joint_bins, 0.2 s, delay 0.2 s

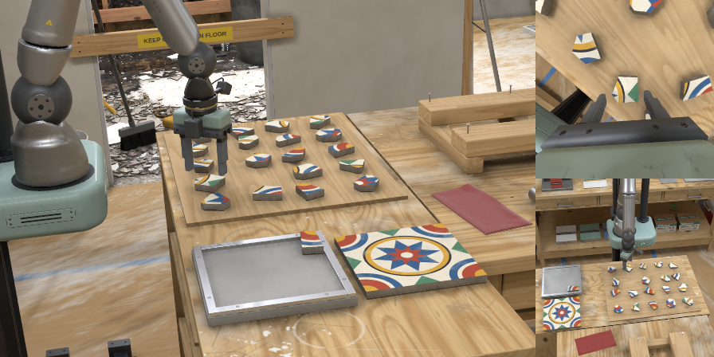R joints -1 13 -6 142 3 25 -62, 347 -24 56, 0 0 -100, 81 -59 0, 68. Torso joints 536. Base. Camera 200 -1729 723, 15 91 -38, 98 -18 -5

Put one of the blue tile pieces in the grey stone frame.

129 133 129 128 129 123 127 157 128 128 128 128
